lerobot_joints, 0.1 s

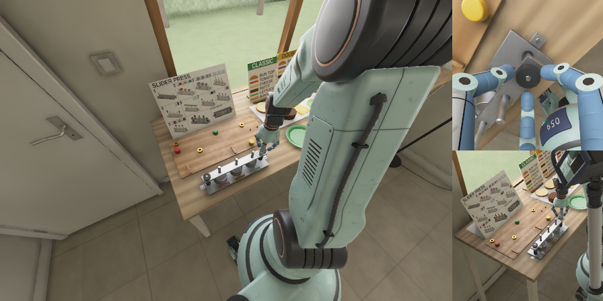R joints 30 12 128 6 34 140, 304 -183 102, -1 0 -100, -100 -8 1, 36, tips 0 -26 147, 23 13 147, -23 13 147. Torso joints 289. Base. Head -30 55. Camera 34 174 670, 50 -29 -82, -50 -87 0
{"j1.pos": 30.1, "j2.pos": 11.9, "j3.pos": 128.4, "j4.pos": 5.7, "j5.pos": 34.0, "j6.pos": 140.5, "grip.pos": 26, "thumb_x.pos": 0.0, "thumb_y.pos": -26.1, "thumb_z.pos": 147.0, "index_x.pos": 22.6, "index_y.pos": 13.3, "index_z.pos": 146.6, "middle_x.pos": -22.7, "middle_y.pos": 13.2, "middle_z.pos": 146.7, "t1.pos": 288.8, "forward.pos": 0.0, "left.pos": 0.0, "turn_left.pos": 0.0, "pan.pos": -30.0, "tilt.pos": 54.7}

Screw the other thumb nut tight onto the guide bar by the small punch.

{"j1.pos": 30.4, "j2.pos": 11.8, "j3.pos": 128.4, "j4.pos": 6.5, "j5.pos": 34.1, "j6.pos": 113.1, "grip.pos": 26, "thumb_x.pos": 0.0, "thumb_y.pos": -25.9, "thumb_z.pos": 146.9, "index_x.pos": 22.5, "index_y.pos": 13.5, "index_z.pos": 146.9, "middle_x.pos": -22.4, "middle_y.pos": 13.4, "middle_z.pos": 146.4, "t1.pos": 288.8, "forward.pos": 0.0, "left.pos": 0.1, "turn_left.pos": 0.0, "pan.pos": -30.0, "tilt.pos": 54.7}
